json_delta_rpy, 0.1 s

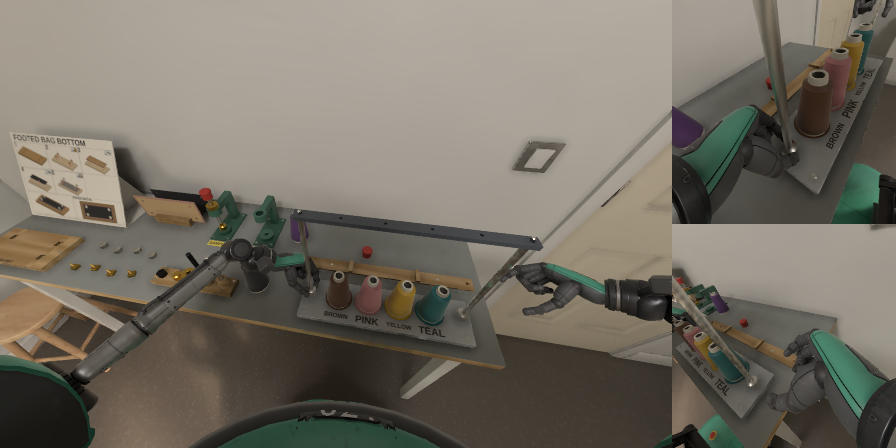R 369 -390 119, -14 72 -68, 98 20 1, 43, tips 15 7 124, 15 87 125, 6 43 74, -10 40 66, -21 39 60. L 395 99 39, -32 -38 -87, -76 65 -1, 10, tips 21 -30 125, 17 -64 125, 7 -45 63, -10 -43 56, -22 -42 51. Base. Head 4 44. Camera 90 6 595, 71 5 -71, 7 -100 0

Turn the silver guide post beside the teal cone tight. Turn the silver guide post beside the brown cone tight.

{"left": {"grip": 0.00, "thumb": {"thumb_x": 2.3, "thumb_y": 11.1, "thumb_z": 2.0}, "index": {"index_x": -1.5, "index_y": -8.3, "index_z": 2.3}}}
